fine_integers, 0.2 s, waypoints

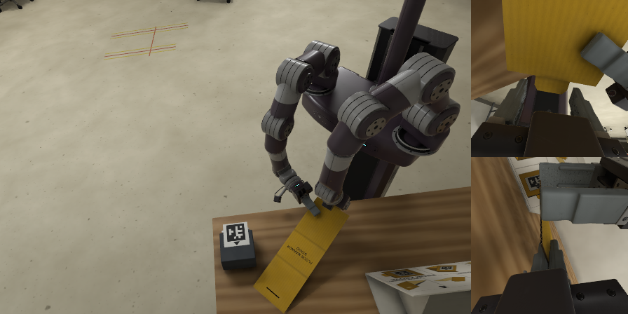R 304 64 88, 18 98 -10, 29 4 96, 5. L 232 91 126, -49 -9 -87, 18 -98 0, 67. Base. Camera 826 379 1075, -36 -55 -75, -78 62 -9
30389,6369,8847,-5228,-22219,-20667,531,23198,9065,12558,29822,2769,-7919,6744,0,0,0

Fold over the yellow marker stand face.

30389,6369,10347,-6413,-21722,-19501,42,20387,8758,14058,29883,6639,-7835,6802,-12,-3,5
